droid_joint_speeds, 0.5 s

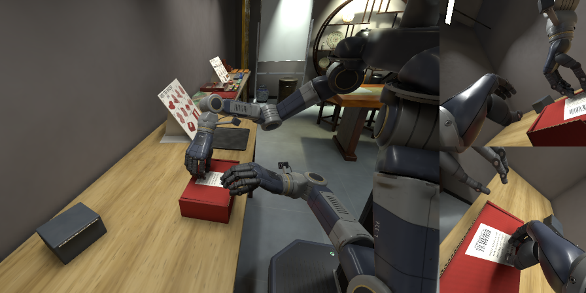R joints 7 55 -48 71 63 -80 -37, 527 50 894, 0 -1 -100, 18 98 -1, 23, tips 15 28 125, 21 66 126, 4 66 125, -12 65 121, -28 67 109. L joints 74 35 -147 114 95 96 -85, 417 160 945, 87 29 -40, -37 -14 -92, 40, tips 15 -19 125, 22 -74 126, 4 -74 125, -12 -75 122, -27 -76 109. Torso joints 551. Base. Camera 334 584 1317, 21 -84 -49, -97 -22 -4

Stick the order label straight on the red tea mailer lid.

[0.08, -0.16, -0.05, 0.28, -0.09, -0.04, 0.13, 0.78, 0.000, 0.005, 0.000, 0.000, -0.003, 0.000, 0.002, -0.003, -0.001, 0.000, 0.000, 0.000, 0.000, 0.000, 0.000, 0.21, 0.12, 0.08, 0.31, 0.29, 0.05, -0.22, 0.58, 0.000, 0.000, 0.000, 0.000, 0.000, 0.000, 0.000, 0.000, 0.000, 0.000, 0.000, 0.000, 0.000, 0.000, 0.000, 0.000, 0.000, 0.000, 0.000]
